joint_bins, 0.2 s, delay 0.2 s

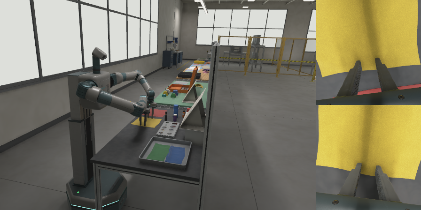R joints 69 -12 -93 91 -111 92 18, 406 221 14, 0 0 -100, 100 -8 0, 35. L joints 95 76 -124 123 -106 65 -44, 422 438 14, 0 0 -100, -100 7 0, 35. Torso joints 734. Base. Camera 990 -1729 832, -21 93 -29, 97 23 3

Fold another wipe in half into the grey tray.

128 128 128 128 128 128 128 70 128 128 128 128 128 128 128 70 128 128 128 128
